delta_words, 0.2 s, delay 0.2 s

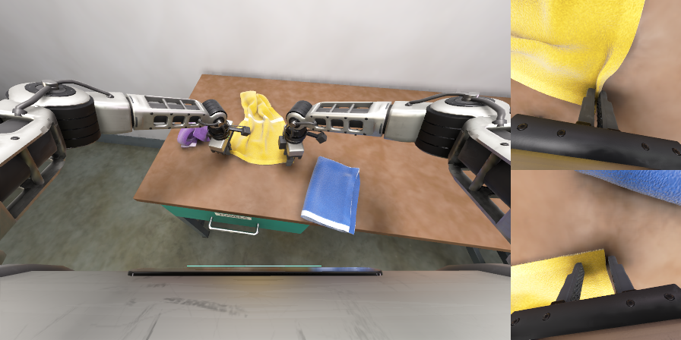R 123 523 383, 0 100 4, 6 4 -100, 40. L -107 524 419, 5 98 17, -29 17 -94, 6. Base. Head 0 58. Camera 1339, 0 85 53, 100 0 0

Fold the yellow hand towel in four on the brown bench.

R down 3 away 6 tipaway 1 tipleft 1 close 11 L down 3 tipaway 0 open 1 B500500500 E500500
